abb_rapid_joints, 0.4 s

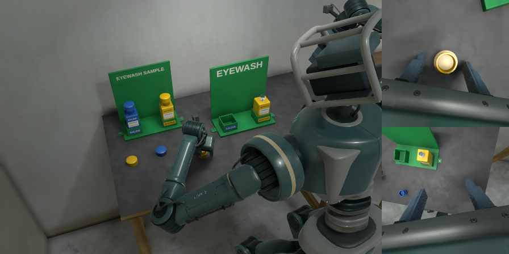R joints 126 66 -72 127 -67 106 60, 326 -242 350, 41 6 -91, 13 -99 -1, 73. L joints 32 53 -37 122 -118 82 6, 429 200 27, 29 -30 -91, -69 -72 1, 68. Torso joints 323. Base. Camera -393 670 997, 66 -35 -66, -51 -86 -6
T_ROB_R: MoveAbsJ [125.8,65.5,-71.8,127.1,-66.7,106.1,59.7], vmax, fine, tool0;
T_ROB_R: g_MoveTo 72.6;
T_ROB_L: MoveAbsJ [31.7,53.3,-36.7,122.2,-117.9,81.9,5.7], vmax, fine, tool0;
T_ROB_L: g_MoveTo 68.3;
Set_torso [322.8];
Set_base [0.0,0.0,0.0];

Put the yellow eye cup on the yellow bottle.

T_ROB_L: MoveAbsJ [31.4,52.6,-37.5,121.4,-119.0,81.2,5.5], vmax, fine, tool0;
Set_base [-0.2,0.0,0.0];
